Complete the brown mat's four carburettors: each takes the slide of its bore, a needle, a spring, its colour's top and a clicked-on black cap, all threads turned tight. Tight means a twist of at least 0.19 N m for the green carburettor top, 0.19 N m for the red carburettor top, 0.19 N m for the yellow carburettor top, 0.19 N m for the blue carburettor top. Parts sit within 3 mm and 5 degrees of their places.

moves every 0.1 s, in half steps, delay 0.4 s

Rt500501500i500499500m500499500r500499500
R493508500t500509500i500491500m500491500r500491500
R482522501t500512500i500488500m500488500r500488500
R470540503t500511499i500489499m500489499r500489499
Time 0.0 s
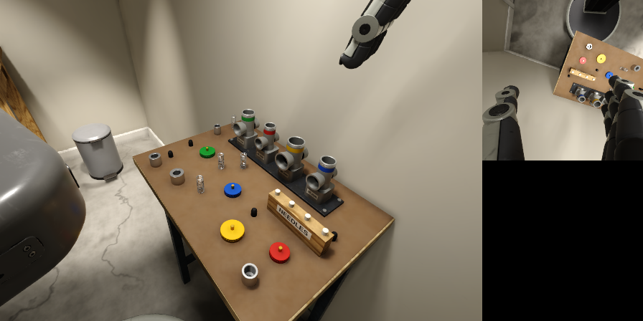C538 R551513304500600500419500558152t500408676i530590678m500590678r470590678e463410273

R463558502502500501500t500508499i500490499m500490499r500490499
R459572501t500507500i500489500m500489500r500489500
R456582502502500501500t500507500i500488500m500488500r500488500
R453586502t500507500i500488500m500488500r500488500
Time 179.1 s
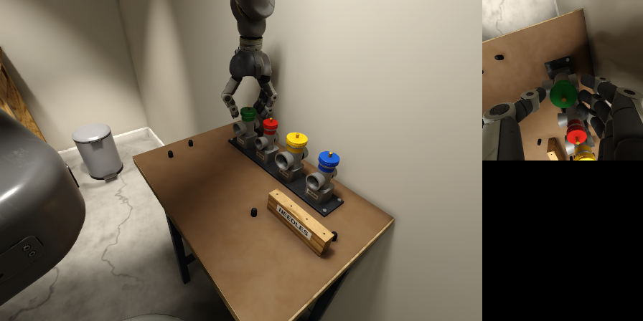C538 R509582420500600505591498541059t500458676i530539678m500540678r470540677e472448352

R503500500500396500500
R500498500500394500500
R499500502500394500500
R502502501500396500500
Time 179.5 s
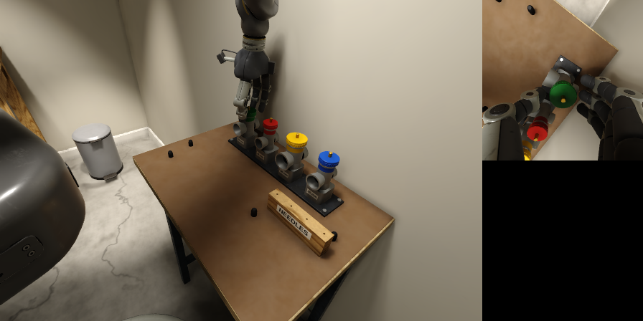C538 R509582420497600503531498595059t500458676i530540678m500540678r470540677e481450347

R502500501500396500500
R499500502500394500500
R499500502500394500500
R499500502500394500500
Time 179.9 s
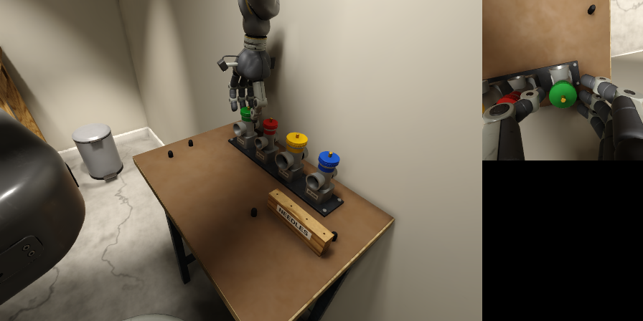C538 R509582420496600500452498588059t500458676i530540678m500540678r470540677e488453345

R498500499500392500500
R498500499500418500500
R500500500500464500500
hold
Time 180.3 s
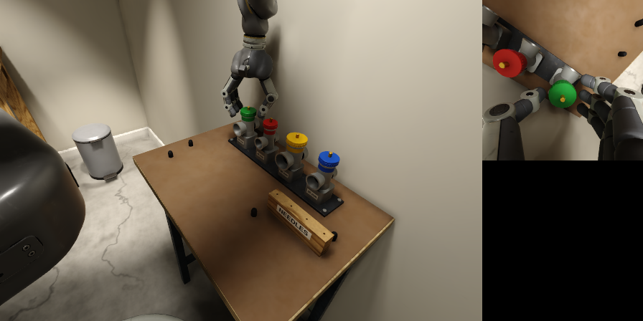C538 R509582421497600497403498526059t500458676i530540678m500540678r470540677e492456344

hold
hold
Rt500509500i500491500m500491500r500492500
Rt500512500i500488500m500488500r500489500
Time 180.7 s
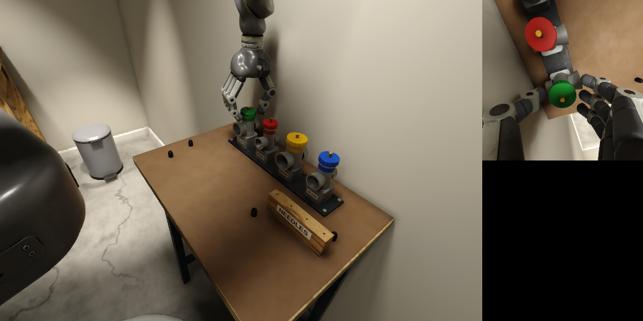C538 R509582420499600496405498469059t500458676i530540678m500540678r470540677e495458343

Ri500488500m500488500r500489500
Rt500508500i500490500r500489500
Rt500506499i500499500m500496499r500499500
Rt500517494i500496498m500490497r500496498
Rt500528489i500492496m500484495r500492497
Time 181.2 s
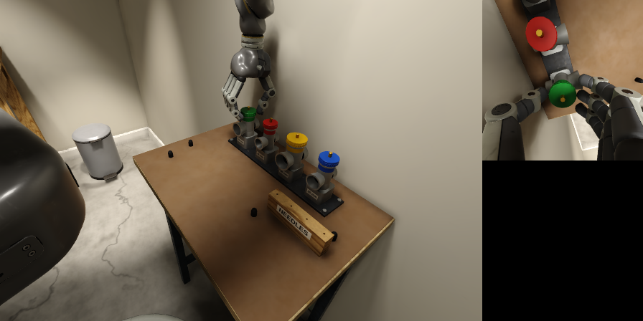C538 R509582421499600496405498470048t500463676i530533678m500534678r470535678e495458343

Rt500529489i500490496m500482495r500490497
R497500498500528500500t500529489i500490497m500478494r500490497
R495498496500572500500t500528490i500493499m500475494
R495498496500600500500m500474493r500496499
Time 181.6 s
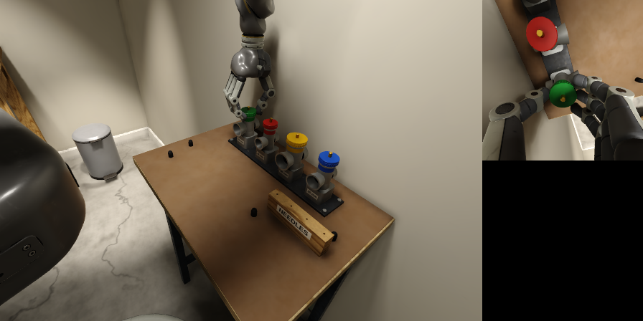C538 R509582421499600496405498470044t500466676i530526677m500534679r470527677e495458343

R495498496498608499500t500528489i500496499
R495498496498608499500m500473493
R495498496500608500500
R496498499501608498500
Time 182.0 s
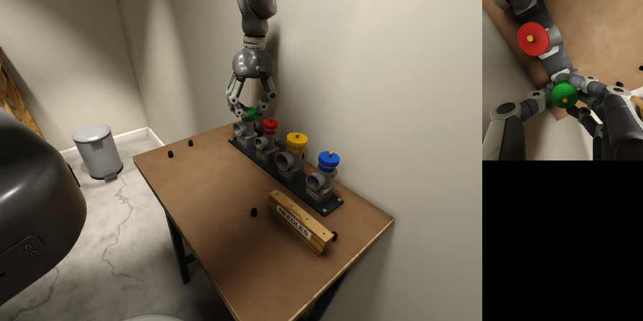C538 R510582420497600496400498504042t500470675i530517675m500536678r470518674e493457343

R496498499498608499500
R494498501498608499500
R494498501498606499500
R494498501500606500500
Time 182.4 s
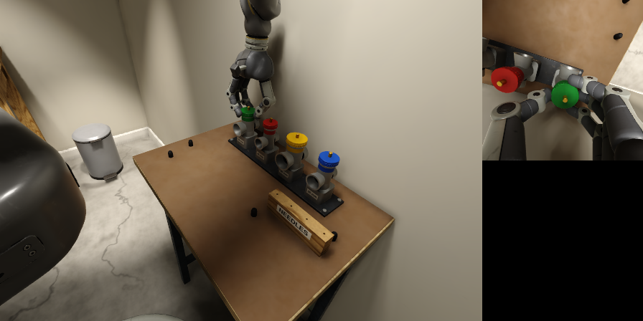C538 R510582420495600498427498569042t500470675i530517675m500536678r470518674e490455344

R496498502500608500500e468488513
R496498502497608500500
R498498503497608500500
R498498503498608499500
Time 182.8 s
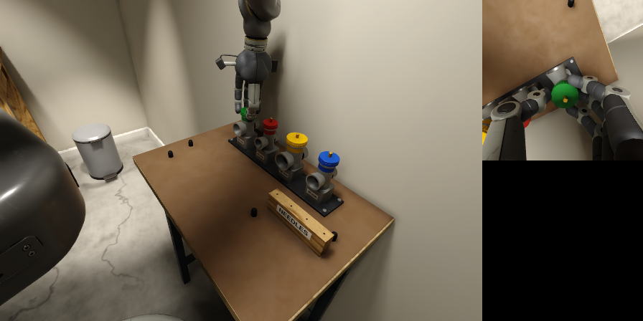C538 R509582419496600503510498599042t500470675i530517675m500536679r470518675e482450347

R498498503500610500500
R499498504499612502500
R500498503499612502500
R500498503499610502500
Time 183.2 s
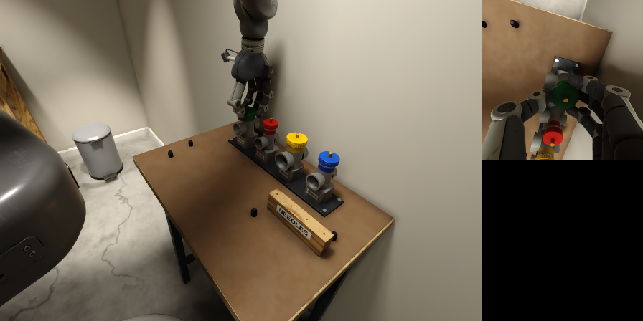C538 R508582420498600504573498568042t500471675i530517675m500536679r470518675e476448349

R500498503499612502500
R502500501500614500500
R503500500502616501500t500526490m500471492
R503498500502618501500
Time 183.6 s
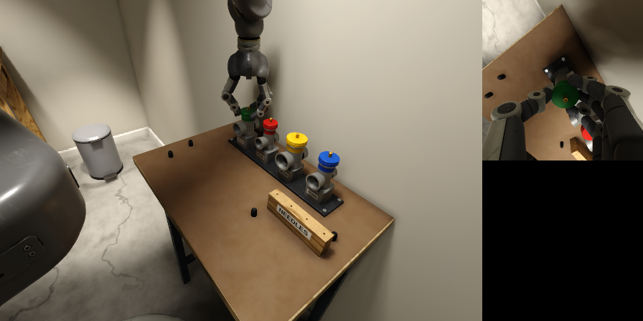C538 R508582420503600504599498490042t500471675i530517675m500536679r470518675e465449355

R502498497500612503500t500527490i500498500m500470491r500494499
R501498496500584500500
R498498496500556500500i500502501r500492497
R498498496502536501500
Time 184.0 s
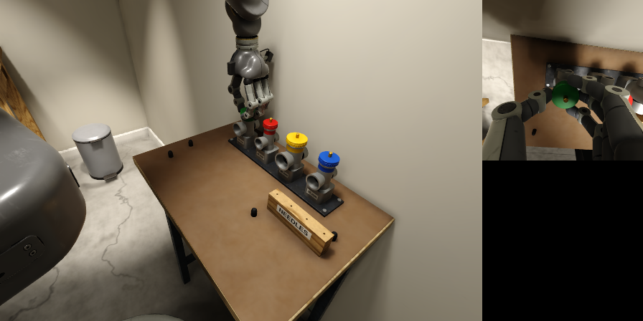C538 R509582422505600501557498418041t500472675i530515674m500536679r470519675e454453361

R496498495502524501500m500468490
Rt500525490i500506502r500491497
hold
hold
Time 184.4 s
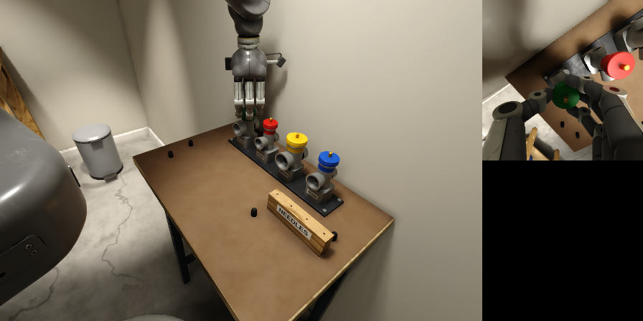C538 R509582422505600498498498400041t500472675i530511673m500537679r470519676e448458365

R495498494t500518493i500503501m500477494r500494498
R494498491t500505498i500501500m500493499r500498499
R495498494499500502500t500499500m500501500r500501500
R494496495499486502500t500498500i500503500m500503500r500503500
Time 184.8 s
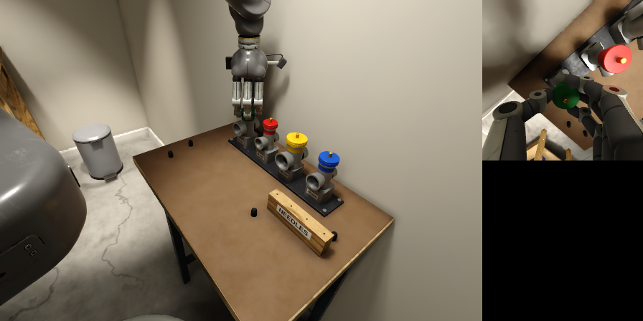C538 R510582422505600498489498401041t500473675i530512673m500537679r470520675e447459365

R495488496502450501500t500498500i500505500m500504500r500504500
R495478496502412501500t500497500i500507501m500504500r500506500
R495472496500394500500t500488500i500520503m500510499r500518501
R500474497500392500500t500486500i500525504m500507499r500519502e542458464
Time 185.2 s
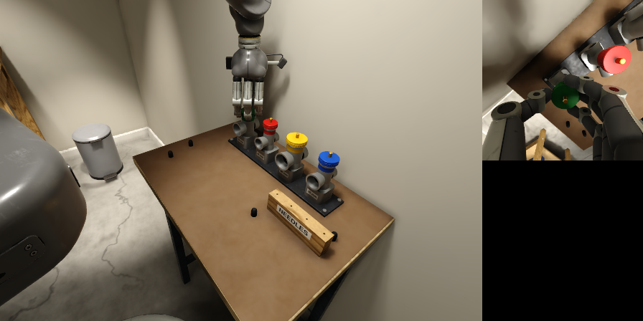C538 R510582422504600497491498400044t500470675i530511673m500537679r470520676e447459365

R500474500500392500500t500491500m500502499r500514502
R502474497500392500500m500496499r500505501
R502474494500392500500m500495500
R507476490500394500500
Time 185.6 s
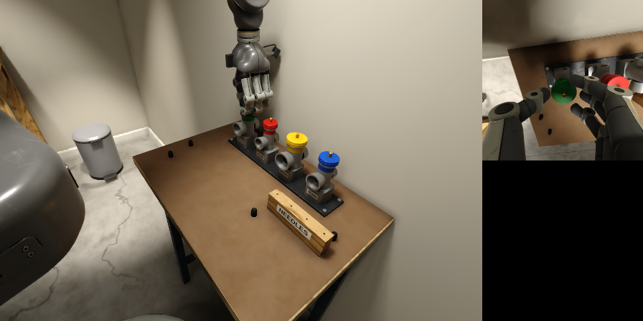C538 R509578421505600501554498416057t500463675i530524676m500544679r470531676e452452361

R519484479499396502500
R525494467499398502500
R528498463500398500500
R526498462500398500500
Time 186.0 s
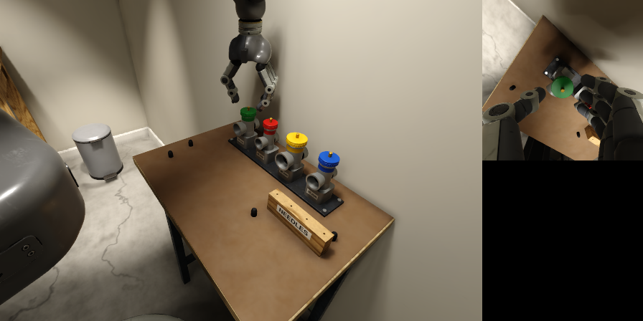C538 R510571420503600504600498493062t500457675i530540678m500542678r470541678e464443351

R526498462499398502500
R529500462499398502500
R531502463500396500500
R528500463500396500500
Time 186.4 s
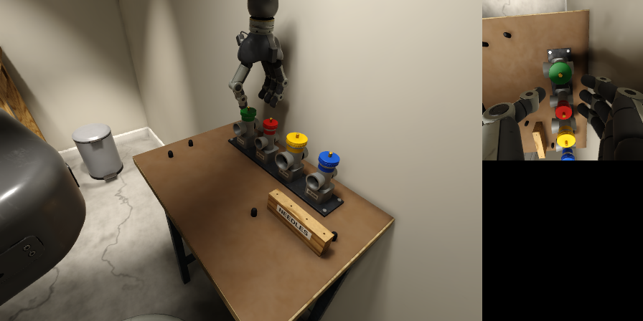C538 R515570414500600505581498558061t500457675i530540678m500541678r470541678e473441345

R523504467500396500500
R518512473500396500500
R512520484500394500500
R506524495498392499500
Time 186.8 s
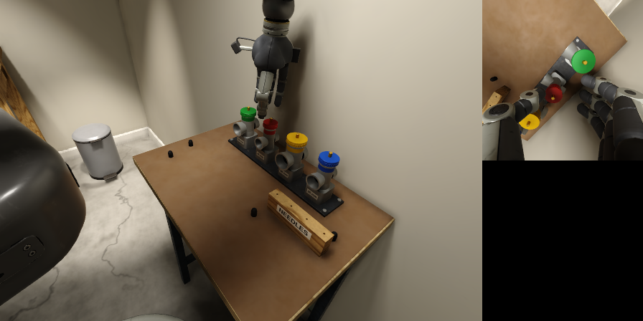C538 R521570404496600502506498600061t500457675i530540678m500541678r470541678e486440335

R501526498498392499500
R499526502500394500500
R500526500500394500500
R500526500500392500500
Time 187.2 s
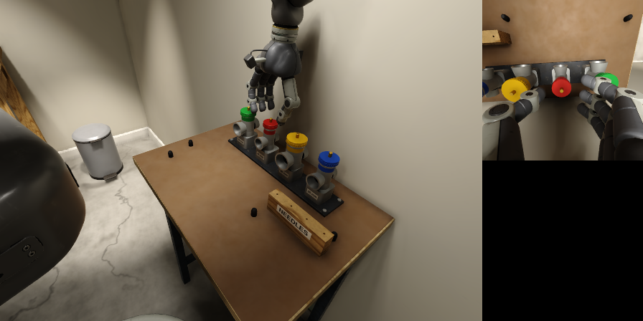C538 R524573401496600499440498580061t500457675i530540678m500541678r470541678e493443331

R499518502500420500500
R500508500500466500500
hold
hold
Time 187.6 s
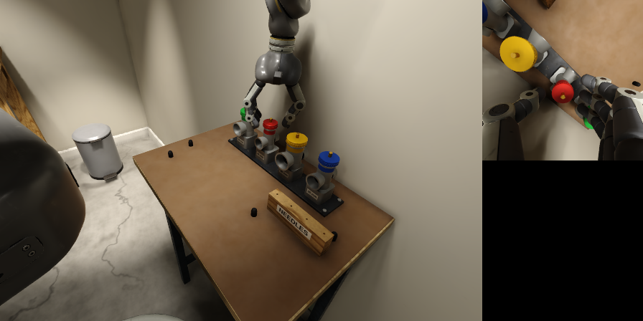C538 R524579401498600496401498510061t500457675i530540678m500541678r470541678e499448330

Rm500499500
Rt500509501i500491501m500491500r500491501
Rt500511501i500489501m500488500r500488501
Rt500511500i500488500m500488500r500488500
Rt500501500i500499500m500499500r500499500
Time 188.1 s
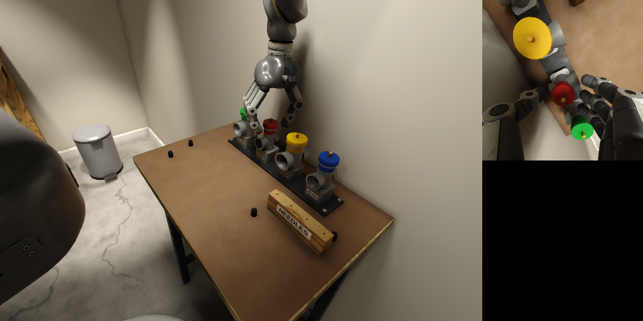C538 R524581401499600496401498485061t500457675i530540678m500541678r470541678e501451330

Rt500510498i500495499m500495499r500495499
Rt500519494i500490497m500490497r500490497
Rt500530489i500483495m500483495r500483495
Rt500527489i500486496m500483495r500486496
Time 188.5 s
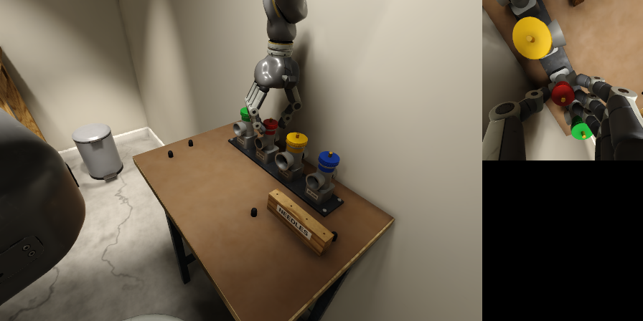C538 R524581401499600496401498485040t500467676i530530678m500530678r470530678e501451330

R497498498500528500500t500526489i500490497m500480494r500490497
R494498498500574500500t500521492i500496500m500479495r500496500
R495498496500604500500t500515495i500501501m500484497r500501501
R495498496500614500500t500511497i500505502m500486497r500505502
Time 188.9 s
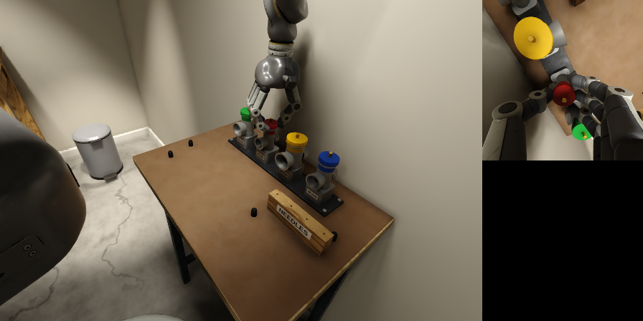C538 R525581401499600496401498485034t500474674i530519675m500531678r470519675e501451330

R494498498500614500500t500506499i500507503m500488498r500507503
R494498498498614499500t500503499i500507502m500490498r500507502
R497498498498612499500t500502500i500506502m500492499r500506502
R496500499500612500500t500501500i500505501r500505501
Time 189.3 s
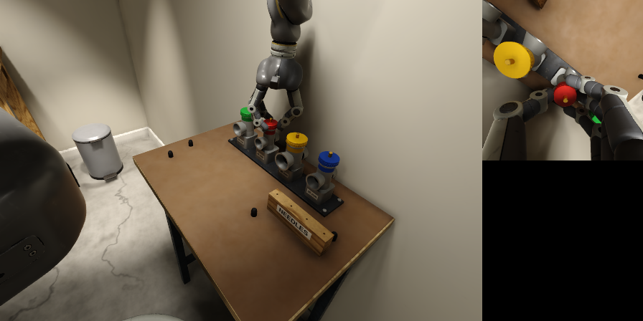C538 R525581400496600497409498541034t500474674i530514674m500532678r470514674e499450331

R496500499500614500500t500503500i500503501m500491499
R497500498500614500500t500505498i500501500m500491498r500501500
R496500499500612500500t500506498
R496500499500610500500r500499500
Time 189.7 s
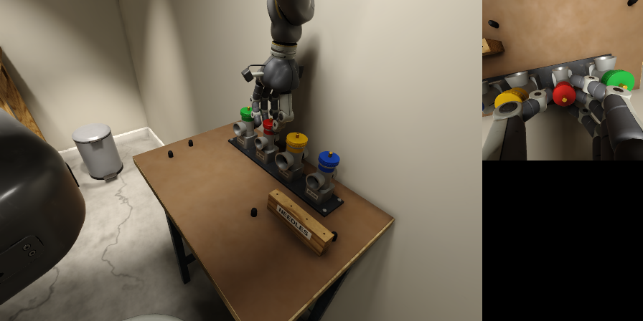C538 R524581400496600500471498596036t500472676i530521677m500531679r470521677e494446334

R494500501500610500500i500499500m500490498
R496500502500612500500t500506498m500489497
R496500502500612500500
R498500503500614500500r500499500
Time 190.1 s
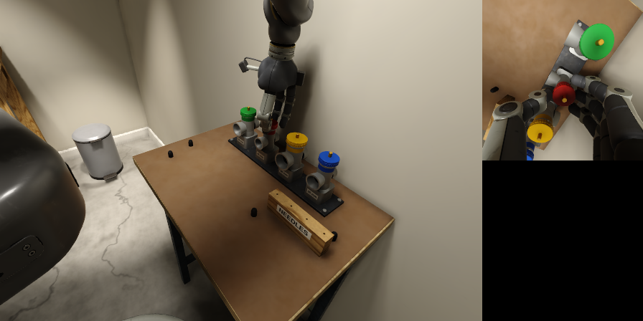C538 R524581400498600504562498578035t500472675i530523677m500531679r470523677e484443339

R498500503499616502500m500490498
R498500503500616500500
R499500504500616500500
R500500503500618500500
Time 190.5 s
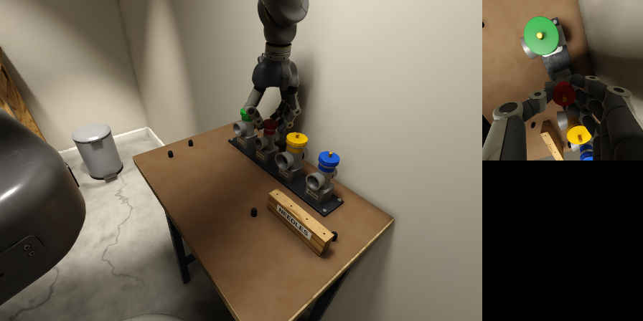C538 R524581400501600505599498515035t500472675i530522677m500531679r470522677e477442344

R500502503500618500500t500505499m500491498r500501500e457524533
R500500503500618500500t500504499m500490498
R502500501500610500500m500491498
R502502501500572500500i500501500m500490498
